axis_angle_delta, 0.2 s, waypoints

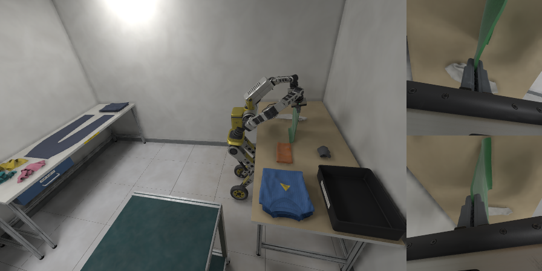R 451 -109 1128, 16 31 -94, -99 0 -17, 3. L 453 132 1121, 17 -6 -98, -99 0 -17, 3. Base. Camera 148 -1687 1913, -29 79 -54, 96 26 -13

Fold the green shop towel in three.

right position: 1.4 0.0 -1.2; rotation: -0.06 -1.00 0.03 0.5; gripper: 0.2
left position: 1.5 0.0 -1.3; rotation: -0.02 -0.99 -0.10 0.5; gripper: 0.2
base: 0.0 0.0 0.0
